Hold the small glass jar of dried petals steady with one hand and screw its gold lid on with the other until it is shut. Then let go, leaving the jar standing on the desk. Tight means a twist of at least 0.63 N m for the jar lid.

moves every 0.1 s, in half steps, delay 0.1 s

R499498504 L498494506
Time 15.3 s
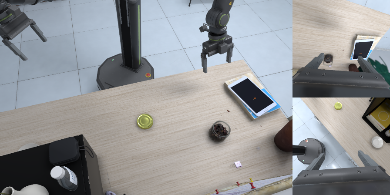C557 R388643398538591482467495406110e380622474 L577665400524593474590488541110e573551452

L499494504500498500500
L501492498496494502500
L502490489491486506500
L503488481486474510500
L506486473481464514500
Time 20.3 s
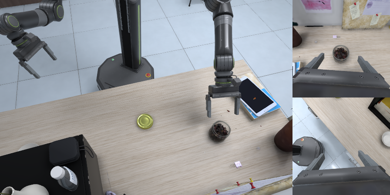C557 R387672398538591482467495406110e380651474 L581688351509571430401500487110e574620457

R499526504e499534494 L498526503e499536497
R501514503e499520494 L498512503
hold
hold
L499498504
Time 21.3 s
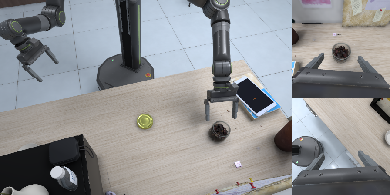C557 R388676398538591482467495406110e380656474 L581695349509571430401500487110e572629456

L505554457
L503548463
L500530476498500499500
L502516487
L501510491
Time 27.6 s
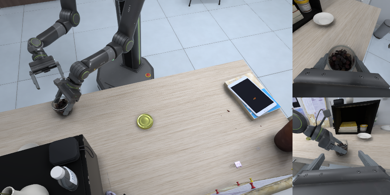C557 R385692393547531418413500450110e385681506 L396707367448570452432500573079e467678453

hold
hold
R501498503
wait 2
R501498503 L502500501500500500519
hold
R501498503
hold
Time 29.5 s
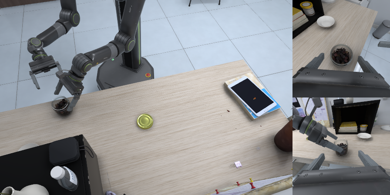C557 R385692393548531418413500450110e385681506 L402697372448571452432499573110e469680456

R502498501 L584472501519488496500
L593494491525484495500
L599506482526480493500
L597512481527480492500
L597510481527478492500
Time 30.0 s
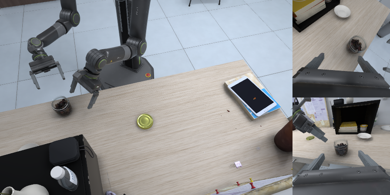C557 R385692393547531418413500450110e385681506 L426694371458582461422489561110e485680448

L597508481526478491500
L596508483524478490500
L596508483524478490500
L596508483524476490500
L596508483522476488500
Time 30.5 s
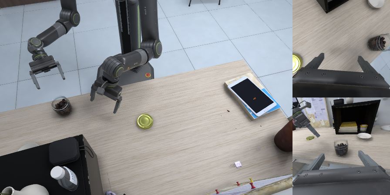C557 R385692393547531418413500450110e385681506 L456697364474594476408484537110e508671435

R501502498 L595508484521476487500
R507510490 L595508484521476487500
R515520478 L596508483519476486500
R522530467 L596506483517474485500
R525534464 L587504486516476487500
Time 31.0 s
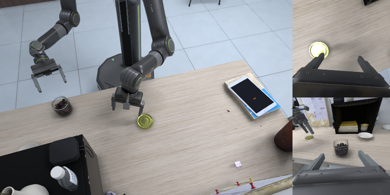C557 R388697388548531418413500450110e386679502 L482700359490599491401491511110e520662428

R520528470 L570502489513482487500
R516522477 L558502493509486490500
R512518482 L548502494507488490500
R511510488 L534500496504490493500
R505504496 L514498500502496497500
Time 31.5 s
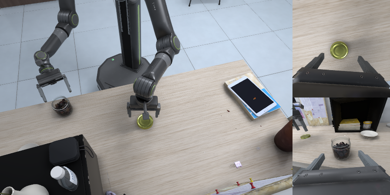C557 R393703381548531418413500450110e387676496 L498701356499600499400499497110e523657425

hold
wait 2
R498498503
hold
R498496503 L500498500
hold
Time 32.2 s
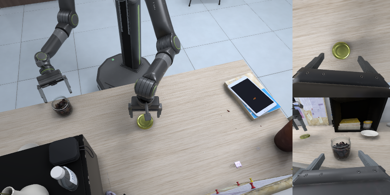C557 R393704380547531418413500450110e386676496 L498701356500600500400500497110e523657425

hold
L501498503
hold
R502500501 L501500503
R506502492 L501514503
R513506480 L499532502
R522512464 L497550501
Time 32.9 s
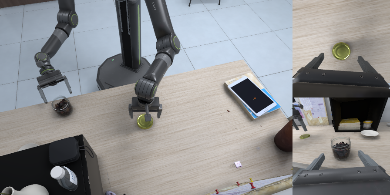C557 R393704380547531418413500450110e386675495 L498703356500600500400500497110e523657425

R529516454498500499500 L499558502
R526512462 L499546502
R516508477 L501524503
R509502487 L499506504
R506500494
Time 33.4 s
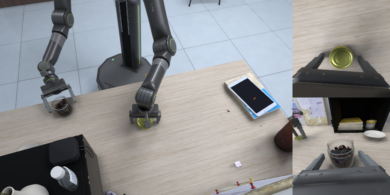C557 R399708369548530418413500450110e385665482 L498715356500600500400500497110e519661427

R503500499
hold
hold
R499496504502500501460 L499498502500500500460
R501496506500500500460 L499498502500500500460
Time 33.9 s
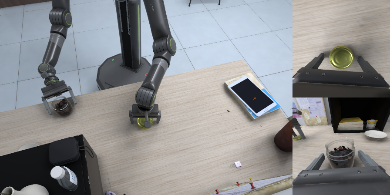C557 R400709367548530417413500450110e384664480 L498715356500600500400500497110e519661427

R502494504500500500460 L498498503500500500460
R501496506500500500500
L501496503
R499496504500500500460 L501496503500500500460
R499496504500500500460 L501496503500500500460
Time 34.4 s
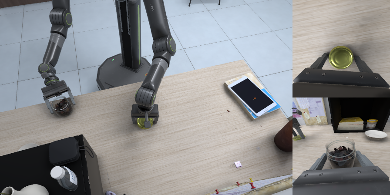C557 R400709367547531418413500450080e385664480 L498715356500600500400500497079e519660426

R499496504500500500490 L499498502500500500490
R499496504500500500490 L499498502500500500490
R499496504500500500490 L498498503498500499490
hold
L501498503
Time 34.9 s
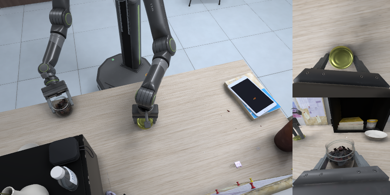C557 R400709367548531418413500450078e385664480 L498715356500600500400500497078e519661427

L501498503
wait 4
R501494506
hold
R503494507
hold
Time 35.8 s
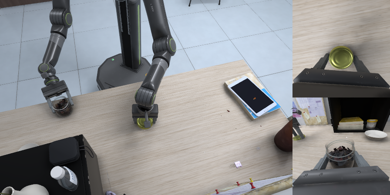C557 R400709368547531418413500450078e385664481 L498715356500600500400500497078e519661427

hold
R499494504 L501482503
L493464503497498501500
L465456505489492505500
L437458508481484507500
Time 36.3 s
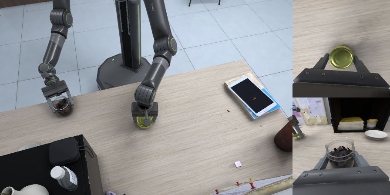C557 R400709368548531418413500450078e385665481 L497711356500600498400500496078e520660426

L424464509476480508500
L418468507474480509500
L412470508475480512500
L410470509477478513500
L406470511484478513500
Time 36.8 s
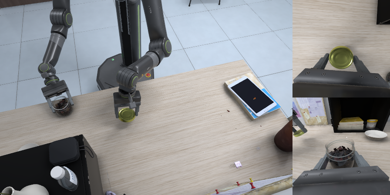C557 R400709368547531418413500450078e385665481 L475702357493596475403488478078e515667432

L403468514489478512500
L403468514498478511500
L402468516505478511500
L404472520513478509500
L405476523518478505500
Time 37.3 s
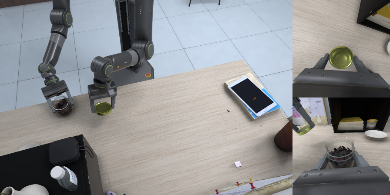C557 R400709368547531418413500450078e385665481 L445693361490595471413477456078e489671432

L403478522521476502500
L402482521521476502500
L403488522519476501500
L403492522518476498500
L403494522518474495500
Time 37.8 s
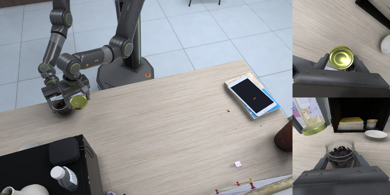C557 R400709368547531418413500450078e385665481 L419690366494599488426488433078e464660428

L406496521518476495500
L422500520513480495500
L442504514509486497500
L469514510506492499500
L488518507502496501500
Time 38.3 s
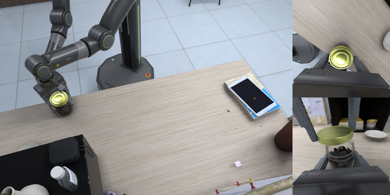C557 R400709368547531418413500450078e385665481 L400691370500600500438500421078e448646425

L498512503
L501502503
hold
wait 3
L503498502
hold
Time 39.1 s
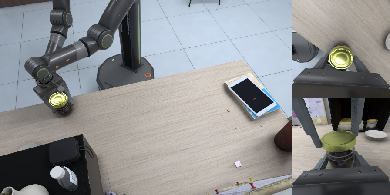C557 R400709368547531418413500450078e385665481 L399693370499600500439499421078e448646426

hold
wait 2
L502500501
L502504501
L501506503
L501510503
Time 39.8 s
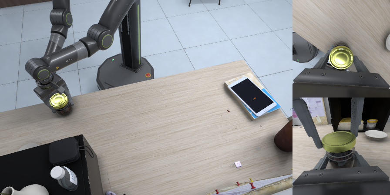C557 R400709368547531418413500450078e385665481 L399695370500600500439499421078e448646425

L501512503
L501512503
L501510506500504500500
L502504504500532500500
L502502504500564500500
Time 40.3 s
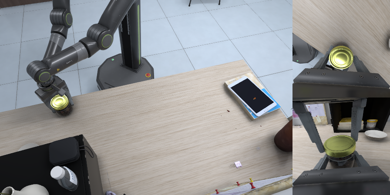C557 R400709368547531418413500450078e385665481 L399697370500600500435500424078e448646425

L502502504498590499500
L502502504498604499500
L502502504500610500500
L504502505500612500500
L504500505498612499500
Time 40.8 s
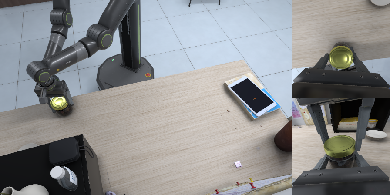C557 R400709368547531418413500450078e385665481 L399698369499600500401499514078e448646425

L504500505498610499500
L504500505498600499500
L505500503500590500500
L505500503501574498500
L505500503499558497500
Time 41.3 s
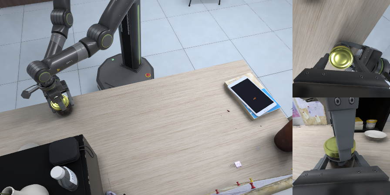C557 R400709367546531417413499451078e386665481 L399698370499600500441499581078e448646425

L505500503498534499500
L505500503498514499500
hold
L507500504
hold
R500494507500494500527 L507500504499508497515
hold
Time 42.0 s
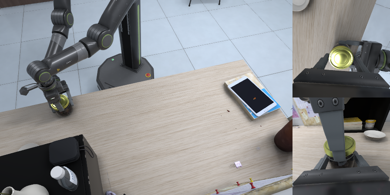C557 R400709367545531416412499453077e386665482 L399698369499600499456500590078e448646426

hold
hold
hold
hold
R500496507
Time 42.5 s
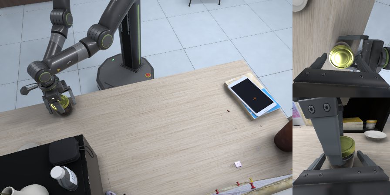C557 R400708367547531417413500451104e385665481 L399698370500600499458500591093e448647426

R494492520 L501498503497498505500
R485486533 L499500502491494510500
R474478553 L499502502485490519500
R464468567 L496502502480488525500
R461460572 L497502501479486527500
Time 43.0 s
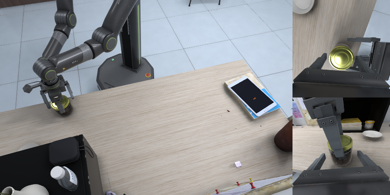C557 R395705376547531417413500450104e387672489 L399699369489599491453503588093e451653429

R464452567 L497502501479486527500
R472454556 L497502498480486530500
R478460543 L497502498480488530500
R482466534 L497502498482488531500
R485472529 L497502498483488529500
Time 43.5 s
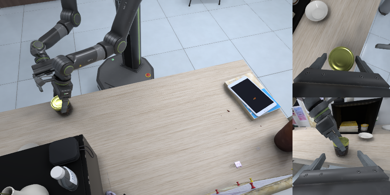C557 R386693392547531417413500450104e387681506 L398699368464587468440504580093e462670442

R492482516 L498502499485490526500
L499500502488492521500
R502498501 L500500500490494518500
L498500499493496514500
hold
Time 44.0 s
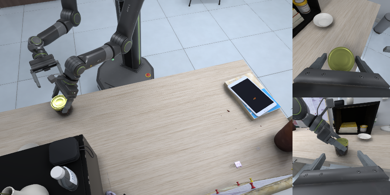C557 R385691394547531417413500450104e386682507 L397700368451576457434501575093e466676449

L501498503499498502500
hold
L501498503500500500460
L502498501500500500460
L502498501500500500460
hold
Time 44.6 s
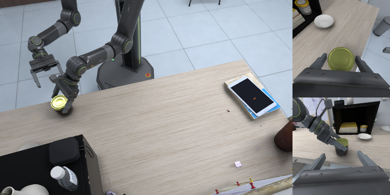C557 R385691394547531417413500450104e386682507 L397700368450574455433500574093e467676450

hold
L501498503500500500460
L501498503500500500490
L501498503500500500490
L501498503500500500490
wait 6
R500500500
hold
hold
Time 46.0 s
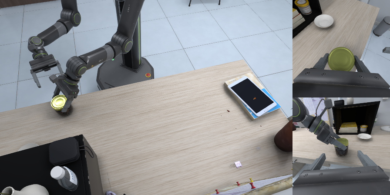C557 R385691394547531417413500450104e386682507 L397700368450574456433500574080e467676450

hold
R502498501 L502486501
L507474500
L538468494498494499500
L574472490498488499500
L595482487500484500500
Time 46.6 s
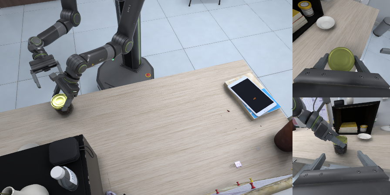C557 R385691393547531417413500450104e386682507 L403695367452575454431500572080e472678449

L607492485500482500500
L608498483500480500500
L608498483499480502500
L607498485499482502500
L607498485500482500500
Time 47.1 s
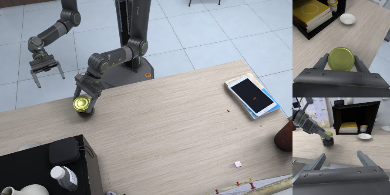C557 R385691393547531417413500450104e386682507 L432694362460574446419500559080e495680448

L607498485500480500500
L607498485500480500500
L609498484498482499500
L609496484498482499500
L607496485500482500500
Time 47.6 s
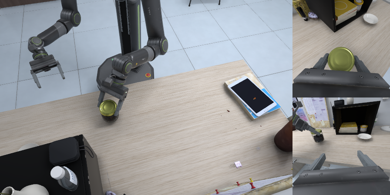C557 R386691393547531418413500450104e386682507 L462694357470574440410500544080e521675448

L605496487500480500500
L605498487498480499500
L607498485498482499500
L608498486501482498500
L608496486501480498500
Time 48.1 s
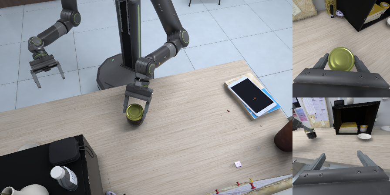C557 R386691393547531417413500450104e386682507 L492694352482574436404500527080e544663449

L607496485500480500500
L607496485500482500500
L608496486498482499500
L607496488498480499500
L607496488498480499500
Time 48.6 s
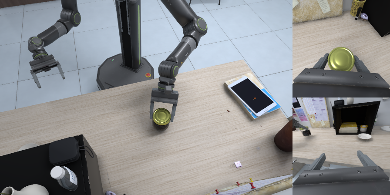C557 R386691393547531417413500450104e386682507 L522694348494574434400500509080e559649450

L608496486500482500500
L608496486500482500500
L607496488500480500500
L607496488499480497500
L607496488499480497500
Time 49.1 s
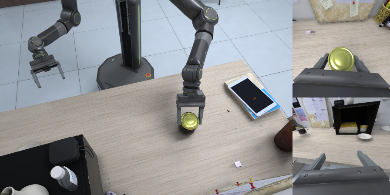C557 R386691393547531417413500450104e386682507 L552695343506575434400499491080e565638450

L605496487500482500500
L603498487498482499500
L589508490498484499500
L569518494498486499500
L540522498
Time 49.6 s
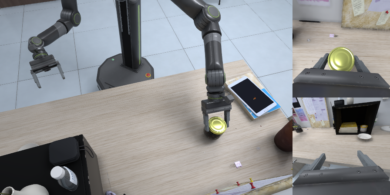C557 R386691393547531417413500450104e386682507 L580696339517574435403500475080e563637445

L514520500
L501514503500498500500
L496506502
hold
L497506505
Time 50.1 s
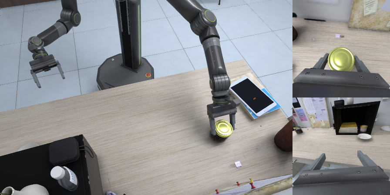C557 R386691393547531417413500450104e386682507 L584700338519574435404500472080e561640444

hold
hold
L497506505502500501522
hold
hold
hold
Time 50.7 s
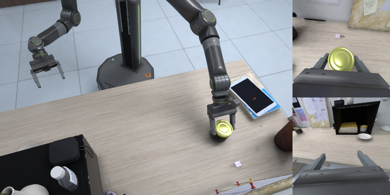C557 R385691393547531417413500450104e386682507 L583701339519574436404500472091e560640444

hold
L498494503
L496490509
L494480520
L491466535
